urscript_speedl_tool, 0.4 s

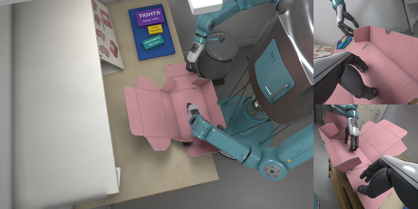R 169 1071 593, 19 96 -21, -72 0 -69, 19, tips 13 29 124, 23 62 128, 3 64 126. L 146 1118 355, 0 100 0, 19 1 -98, 59, tips 16 -9 124, 21 -83 125, 4 -83 125. Base. Camera 1135, -2 94 35, 100 2 0

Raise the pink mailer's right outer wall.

speedl(in_tool([-0.069, -0.079, 0.011, -0.22, 0.18, -0.65]), a=5) # right
rq_move(139) # right
set_thumb([0.001, -0.004, -0.001]) # right
set_index([-0.002, 0.005, -0.002]) # right
set_middle([0.002, 0.012, -0.002]) # right
speedl(in_tool([0.000, 0.000, 0.000, 0.00, 0.00, 0.00]), a=5) # left
rq_move(101) # left
set_thumb([0.000, 0.000, 0.000]) # left
set_index([0.000, 0.000, 0.000]) # left
set_middle([0.000, 0.000, 0.000]) # left
set_base([0.000, 0.000, 0.000])
